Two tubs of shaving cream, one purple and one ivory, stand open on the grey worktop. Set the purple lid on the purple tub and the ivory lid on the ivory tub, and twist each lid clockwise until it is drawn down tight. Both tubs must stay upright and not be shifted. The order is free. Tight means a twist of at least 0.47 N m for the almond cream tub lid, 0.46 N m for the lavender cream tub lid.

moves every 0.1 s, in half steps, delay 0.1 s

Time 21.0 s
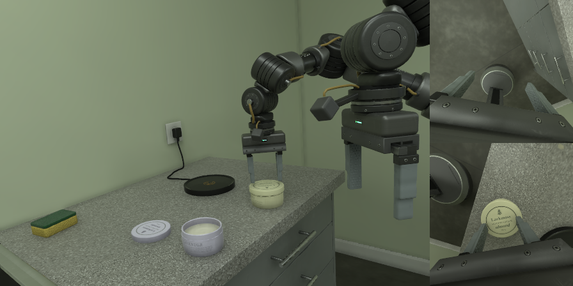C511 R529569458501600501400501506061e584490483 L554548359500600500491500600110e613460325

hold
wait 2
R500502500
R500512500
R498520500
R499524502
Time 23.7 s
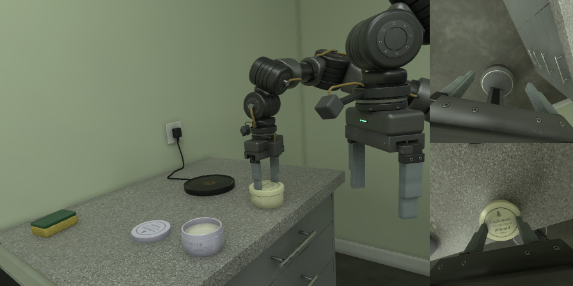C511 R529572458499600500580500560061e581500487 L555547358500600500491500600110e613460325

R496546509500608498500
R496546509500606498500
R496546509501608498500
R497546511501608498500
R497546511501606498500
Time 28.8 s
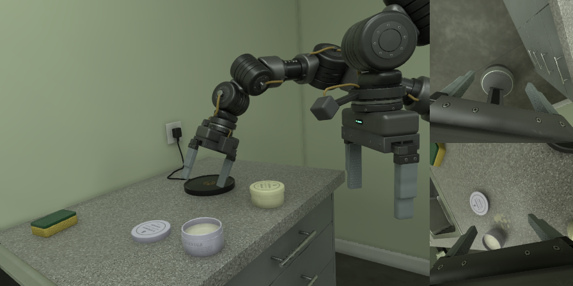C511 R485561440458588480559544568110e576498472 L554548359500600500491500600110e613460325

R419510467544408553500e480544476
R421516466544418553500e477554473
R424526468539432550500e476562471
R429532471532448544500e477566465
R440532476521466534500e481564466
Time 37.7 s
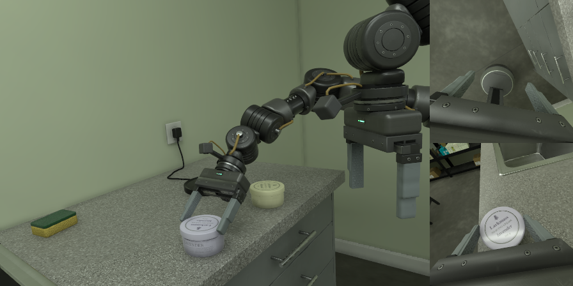C511 R486573404448562441425500566092e573513478 L555547359500600500491500600110e613460325

R497536505503540495500
R497536505503540495500
R497536505502540493500
R497536503504538493500
R497536503502538493500
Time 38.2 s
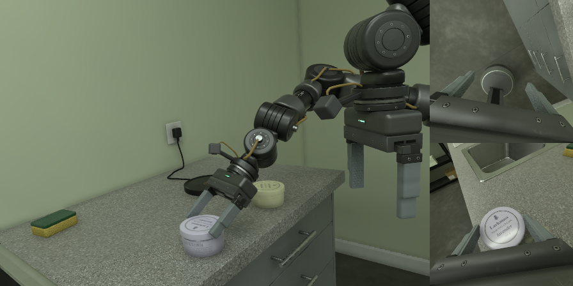C511 R485573405431562462452500588092e573510475 L555547359500600500491500600110e613460325

R497536503502538493500
R497536503502540491500
R497536503502540491500
R497536505500538492500
R499534504500538492500
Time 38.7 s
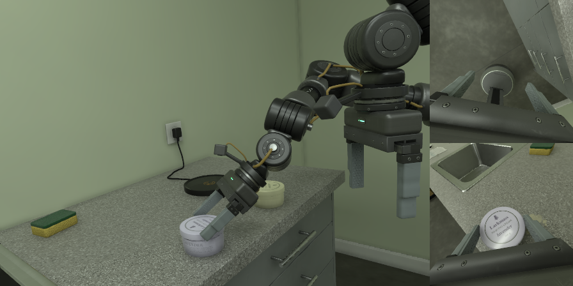C511 R485573405422562488485500599092e570508463 L555547359500600500491500600110e613460325

R499534504500540492500
R499534502500538492500
R499534502498534492500
R499534502498524492500
hold
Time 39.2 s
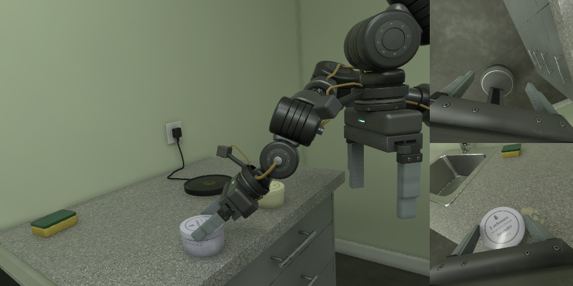C511 R485573406422562513517501598092e569510446 L555547359500600500491500600110e613460325

R499534502498504492500
hold
hold
R500526500
R502520500498498492500
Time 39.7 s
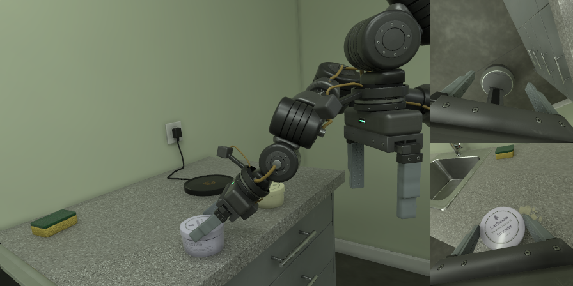C511 R485573406423562518523501597092e569511442 L555547359500600500491500600110e613460325

R504512499
R504508499499498494518
R504506501
hold
hold
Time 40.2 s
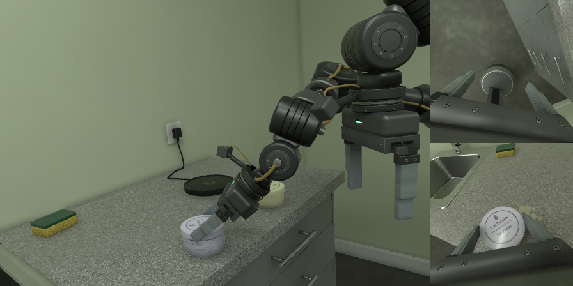C511 R486574406424563517522500598100e569510443 L554548359500600500491500600110e613460325

hold
hold
R502496500
R500484498500492498500
R500470498499482496500
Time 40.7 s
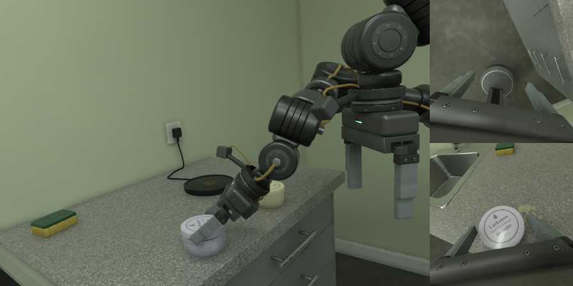C511 R486573406425564516521500598110e569510444 L554548359500600500491500600110e613460325

R500466500499466494500
R501470498500452492460
R500484498500442492460
R500496498502438491460
R500502498502438491460e511502569
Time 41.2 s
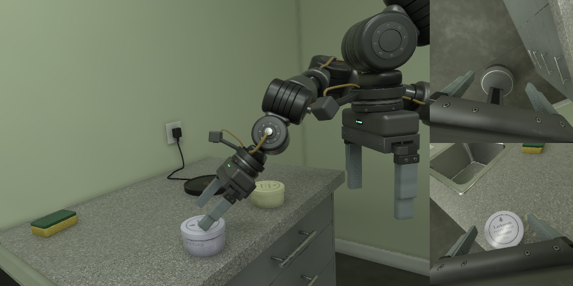C511 R486567406428569489484500599101e571505459 L554548359500600500491500600110e613460325

R501502496502436491468
R501502496504438491500
R501502498506438490500
R501502498506438492500
R501502498507438494500
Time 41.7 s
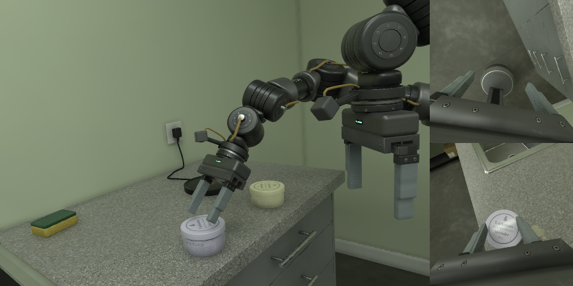C511 R486567405450575457435500576062e573506470 L554548359500600500491500600110e613460325

R503504497507438494500
R503502495507438494500
R503504495509440496500
R505502497510444498500
R505500497506460499500
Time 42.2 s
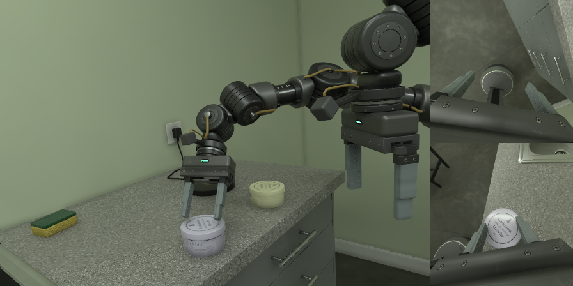C511 R486568404481580443405500531062e569510457 L554548359500600500491500600110e613460325

R504498499504476499500
hold
hold
hold
hold
R500506498
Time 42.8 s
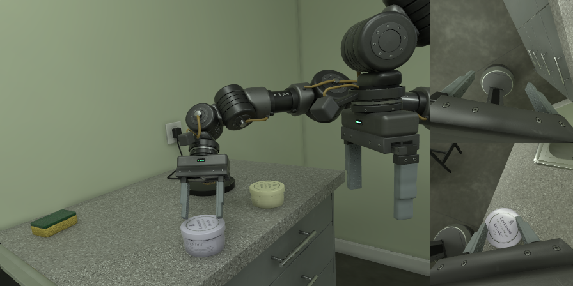C511 R487568404490582443401500516062e567515447 L554548359500600500491500600110e613460325

R498516499
R498522499
R498524500
R498524500
R496530499500504498500
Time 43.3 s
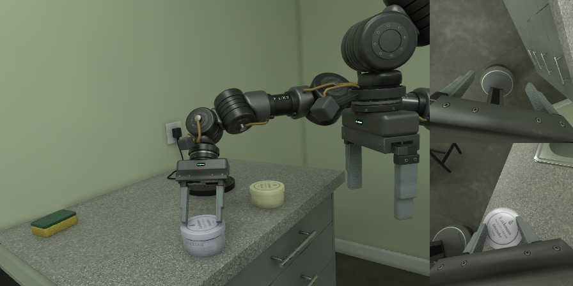C511 R487570404490581443401499516062e567517447 L554548359500600500491500600110e613460325

R494534500501512498500
R494536500501522498500
R492540500502530500500
R492542500503534497500
R492544500505538497500
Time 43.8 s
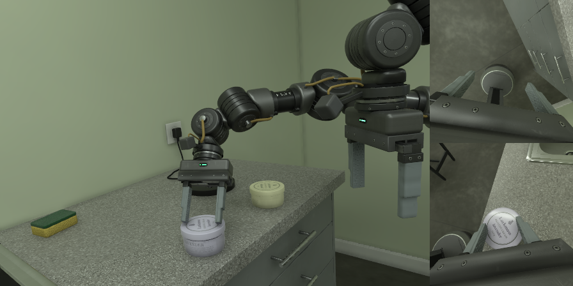C511 R486570404482580443404499529062e568514452 L555547359500600500491500600110e613460325

R490546501505540497500
R492548502503540497500
R492548502503540497500
R492550502505540495500
R492550502505540495500
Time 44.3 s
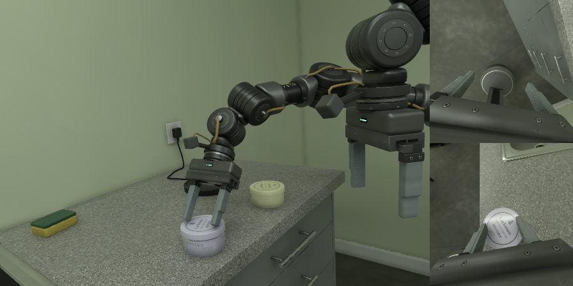C511 R486570404464580451419500559062e570510462 L555547359499600500491500600110e613460325

R492550502505540495500
R492552502504538493500
R492552502504540493500
R492552502504540493500
R492552502502538493500
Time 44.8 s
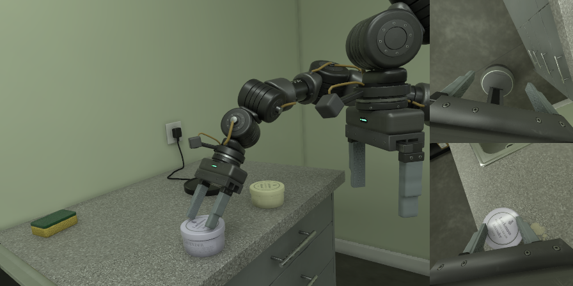C511 R485570405450580466444500583062e570508463 L555547359499600500491500600110e613460325

R492552502502538493500
R492552502502540493500
R492550502502540491500
R492550502502538491500
R492550502500538492500
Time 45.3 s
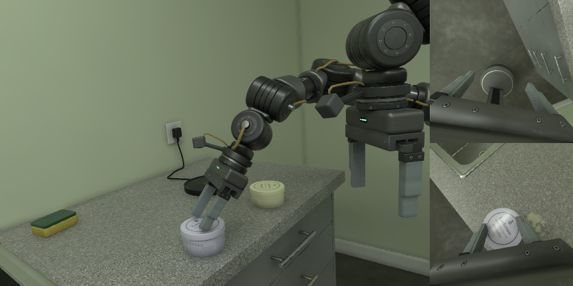C511 R485571405441580485475500597062e570508456 L555547359499600500491500600110e613460325

R492550502500540492500
R492552502500540492500
R492550502500538492500
R494550501498538492500
R494550501498538492500
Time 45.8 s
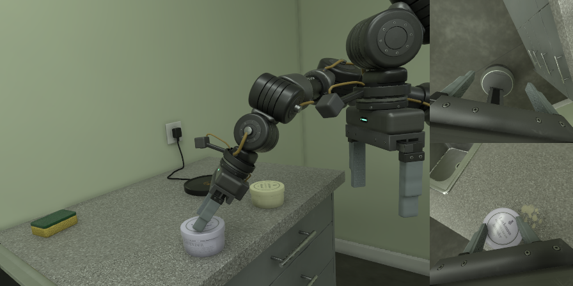C511 R485571406440580505509500600062e569508443 L555547359499600500491500600110e613460325

R494550501498534492500
R494550500498524492500
R494550500496512493500
hold
hold
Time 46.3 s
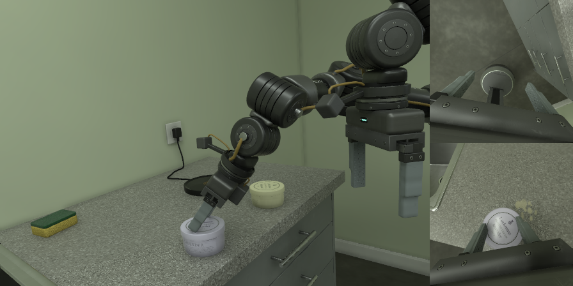C511 R485571406443580520533500594062e570511430 L555547359499600500491500600110e613460325

R496540499
R498526499
R500504498
R501482498497496495500
R501478498497486497500
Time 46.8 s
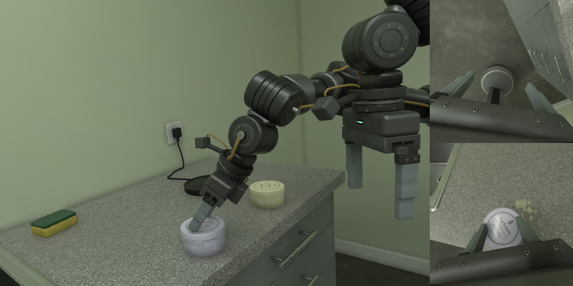C511 R485571406445581519533500595062e570510430 L554548359500600500491500600110e613460325

R501482498500472500500
R503496497500456500500
R500500498498444500500
R500504498498438500500
R499502496500436500500
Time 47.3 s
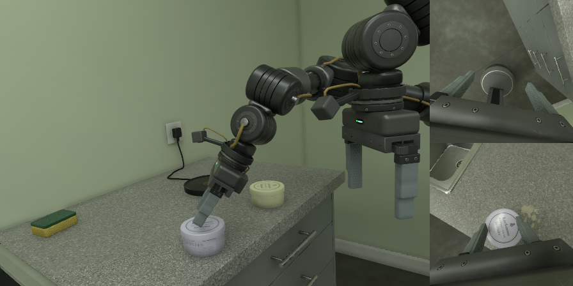C511 R485568405442582499499500600062e570506444 L554548359500600500491500600110e613460325

R501500496500436500500
R503500495500436500500
R503502497500436500500
R501504498498436500500
R501502498498436500500
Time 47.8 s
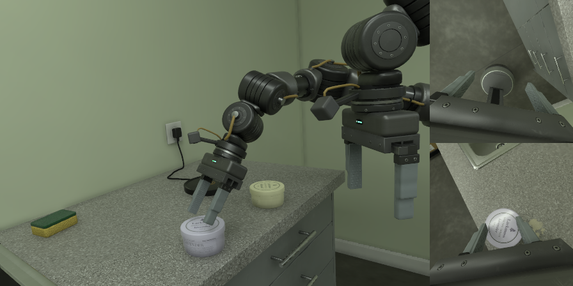C511 R486568404451582469446500584062e570507461 L554548359500600500491500600110e613460325

R503502497500436500500
R503500497500438500500
R503502497500438500500
R503502497500438500500
R503502497500442500500e487534425
